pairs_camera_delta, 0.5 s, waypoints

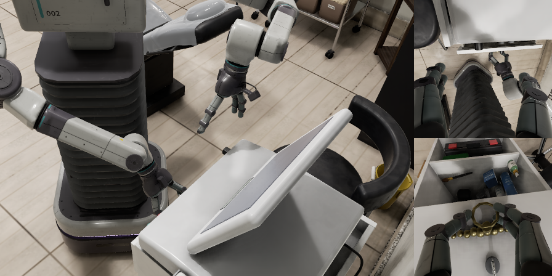R -92 218 1244, 48 80 37, 63 -61 49, 35, tips 0 -27 145, 12 26 146, -12 25 146. L 37 -50 1099, -21 77 61, -67 34 -66, 126, tips 0 75 145, 12 -74 147, -12 -74 147. Camera 1724, 7 -68 -73

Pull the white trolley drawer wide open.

R: position x=-144 y=-93 z=+71 rotation rx=+2.6 ry=-2.7 rz=+1.8 grip=-15 thumb thumb_x=+0 thumb_y=+25 thumb_z=-9 index index_x=+0 index_y=-18 index_z=-5 middle middle_x=+0 middle_y=-16 middle_z=-5 | L: position x=+0 y=+0 z=+0
